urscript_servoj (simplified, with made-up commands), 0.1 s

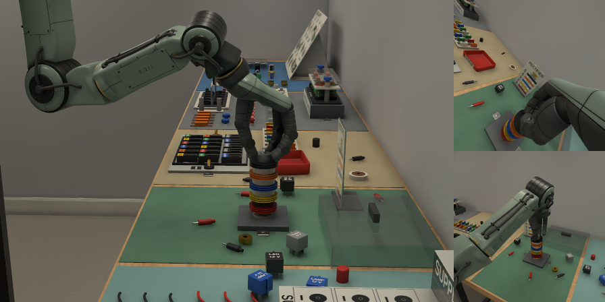R joints 27 -3 119 24 -87 -37, 497 -106 148, 0 0 -100, 97 25 0, 20, tips 20 36 148, 27 74 150, 5 75 150, -16 70 146. Torso joints 821. Camera 320 -1326 515, 8 95 -29, 100 -9 0
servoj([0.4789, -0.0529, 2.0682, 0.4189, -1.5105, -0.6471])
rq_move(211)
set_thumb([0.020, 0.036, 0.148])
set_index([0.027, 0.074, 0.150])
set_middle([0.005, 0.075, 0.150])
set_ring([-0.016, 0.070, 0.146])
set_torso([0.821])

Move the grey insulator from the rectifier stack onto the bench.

servoj([0.4784, -0.0451, 2.0877, 0.4178, -1.5355, -0.6355])
rq_move(244)
set_thumb([0.021, 0.051, 0.144])
set_index([0.026, 0.064, 0.146])
set_middle([0.006, 0.068, 0.148])
